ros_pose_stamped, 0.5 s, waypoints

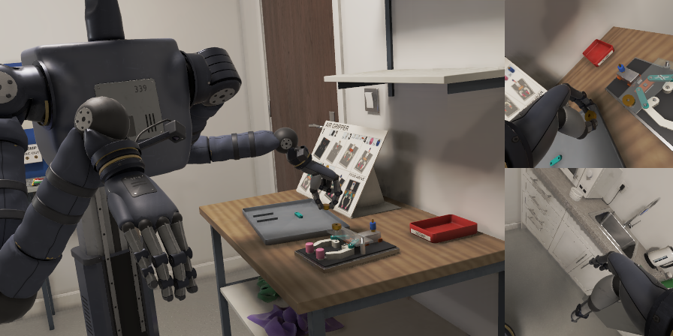R 468 -134 262, 0 0 -100, 100 0 0, 96, tips 15 -12 123, 21 106 124, 4 106 125, -13 107 122, -28 104 102. L 23 591 101, -1 -1 -100, -44 -90 1, 16, tips 15 -32 124, 24 -60 125, 6 -64 126, -10 -43 56, -22 -42 51. Base. Camera 1059 -403 524, -79 57 -20, 60 80 -9
right_pose: {position: {x: 0.4683, y: -0.1337, z: 0.2623}, orientation: {x: -0.707, y: -0.707, z: 0.000, w: 0.000}}
right_gripper: {position: 0.0960}
right_thumb: {thumb_x: 0.0150, thumb_y: -0.0119, thumb_z: 0.1231}
right_index: {index_x: 0.0211, index_y: 0.1056, index_z: 0.1242}
right_middle: {middle_x: 0.0039, middle_y: 0.1062, middle_z: 0.1253}
right_ring: {ring_x: -0.0125, ring_y: 0.1067, ring_z: 0.1216}
right_little: {little_x: -0.0281, little_y: 0.1043, little_z: 0.1022}
left_pose: {position: {x: 0.0226, y: 0.5911, z: 0.1009}, orientation: {x: 0.974, y: -0.226, z: -0.004, w: 0.004}}
left_gripper: {position: 0.0155}
left_thumb: {thumb_x: 0.0151, thumb_y: -0.0317, thumb_z: 0.1237}
left_index: {index_x: 0.0238, index_y: -0.0604, index_z: 0.1250}
left_middle: {middle_x: 0.0055, middle_y: -0.0641, middle_z: 0.1260}
left_ring: {ring_x: -0.0104, ring_y: -0.0433, ring_z: 0.0559}
left_little: {little_x: -0.0221, little_y: -0.0420, little_z: 0.0508}
base: {forward: 0.0000, left: 0.0000, turn_left: 0.000}

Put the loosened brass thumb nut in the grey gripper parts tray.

right_pose: {position: {x: 0.4684, y: -0.1341, z: 0.2617}, orientation: {x: -0.707, y: -0.707, z: 0.000, w: -0.001}}
left_pose: {position: {x: -0.0550, y: 0.6187, z: 0.0873}, orientation: {x: 0.841, y: -0.541, z: 0.000, w: 0.000}}
left_gripper: {position: 0.0018}
left_thumb: {thumb_x: 0.0160, thumb_y: -0.0492, thumb_z: 0.1180}
left_index: {index_x: 0.0226, index_y: -0.0535, index_z: 0.1228}
left_middle: {middle_x: 0.0054, middle_y: -0.0532, middle_z: 0.1218}
left_ring: {ring_x: -0.0098, ring_y: -0.0420, ring_z: 0.0559}
left_little: {little_x: -0.0213, little_y: -0.0411, little_z: 0.0516}
base: {forward: 0.0001, left: 0.0001, turn_left: 0.000}
